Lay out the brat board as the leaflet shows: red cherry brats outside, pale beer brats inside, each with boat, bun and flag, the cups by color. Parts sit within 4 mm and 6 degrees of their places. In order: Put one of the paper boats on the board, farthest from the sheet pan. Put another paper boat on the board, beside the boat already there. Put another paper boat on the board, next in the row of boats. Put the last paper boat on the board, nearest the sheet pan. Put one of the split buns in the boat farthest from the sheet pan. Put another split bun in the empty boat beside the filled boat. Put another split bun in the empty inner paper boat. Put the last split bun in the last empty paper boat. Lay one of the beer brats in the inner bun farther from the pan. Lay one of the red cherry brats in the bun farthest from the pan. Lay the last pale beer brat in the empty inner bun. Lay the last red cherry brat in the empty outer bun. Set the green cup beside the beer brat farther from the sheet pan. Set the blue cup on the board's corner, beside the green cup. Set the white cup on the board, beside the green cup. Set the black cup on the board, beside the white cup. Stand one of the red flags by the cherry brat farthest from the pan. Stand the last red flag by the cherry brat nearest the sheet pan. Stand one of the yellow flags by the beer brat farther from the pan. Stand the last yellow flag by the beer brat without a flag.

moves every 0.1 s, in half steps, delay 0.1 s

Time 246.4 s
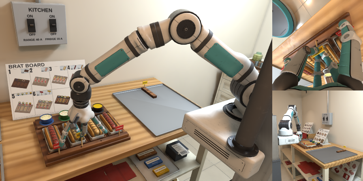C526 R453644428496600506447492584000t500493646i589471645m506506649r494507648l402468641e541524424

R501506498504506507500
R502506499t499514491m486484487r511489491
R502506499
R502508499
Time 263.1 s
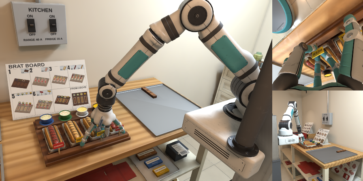C526 R473651440490599513447483583015t500484646i602467638m509513647r490513647l401467639e549514427

Ri507498495
Ri504499497l494498495
hold
hold
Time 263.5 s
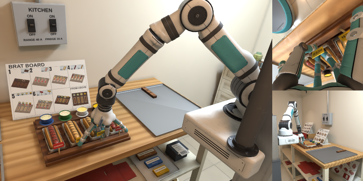C526 R473651440490599513447483583016t500484646i613464629m509513647r491513647l388464630e549514427

hold
R502498501
hold
R504498501
hold
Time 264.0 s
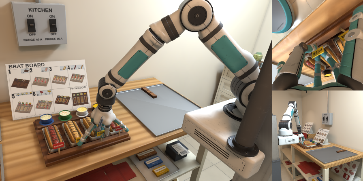C526 R473651440490599513447483583016t500484646i613464629m509513647r491513647l388463630e549514427

hold
hold
R502484499
R502468499t500498500m501502500r499501500
R504446499499500498500t500495500m504505500r497504500
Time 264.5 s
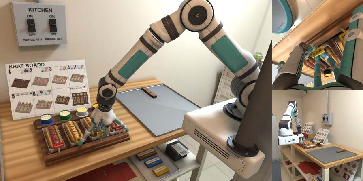C526 R473650440490599513447483583016t500484646i613464629m509513647r491513647l388463630e549514427

R502430499497500497500t500491500m505507500r495507500
R502420501492500494500t500490500m507509500r494508500
R502418501489500491500t500489500m507509500r493509500
R501418502487500489500t500491500m506508500r494508500
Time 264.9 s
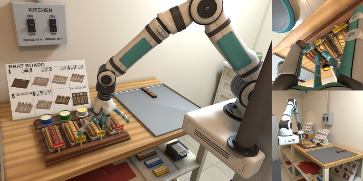C526 R473636440492599511447487584031t500476646i613464629m514519646r486519647l388463629e556508428

R501424502487500489500
R502442499490500492500
R502462499492500494500
R502482499
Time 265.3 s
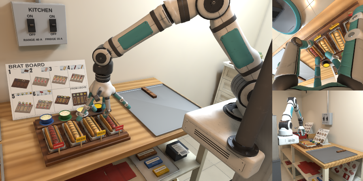C526 R473621440499600502446498584050t500467646i613464629m519526646r481526647l388463629e560504429

R502494501
hold
hold
hold
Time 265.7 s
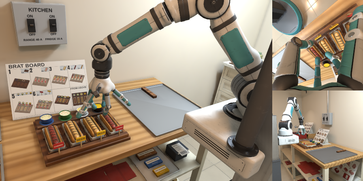C526 R473619440501600500446501584050t500467646i613464629m520527646r481527647l388463629e560504430

hold
hold
hold
hold
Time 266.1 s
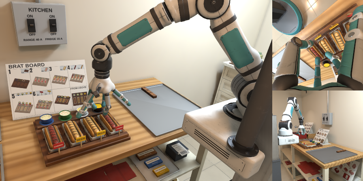C526 R473619440501600500446501584050t500467646i613464629m520527646r480527647l388463629e560504430

hold
hold
hold
hold
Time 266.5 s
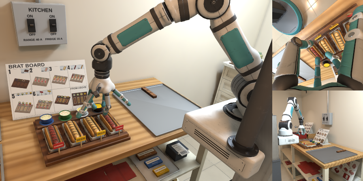C526 R473619440501600500446501584050t500467646i613464629m520527646r480527647l388463629e560504430

done
